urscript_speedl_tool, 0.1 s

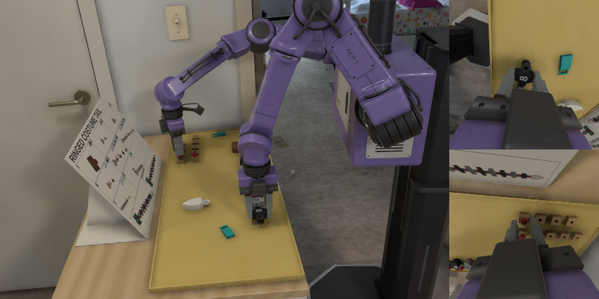R -208 658 1231, 0 100 0, -31 0 95, 27. L 37 671 883, 0 100 0, -100 0 -7, 39. Base. Camera 1500, -4 48 88, 100 8 0

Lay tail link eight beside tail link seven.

speedl(in_tool([0.000, 0.003, 0.021, 0.00, 0.00, 0.00]), a=5) # right
rq_move(182) # right
speedl(in_tool([-0.002, 0.000, 0.062, 0.00, 0.00, 0.00]), a=5) # left
rq_move(185) # left
set_base([0.000, 0.000, 0.00])
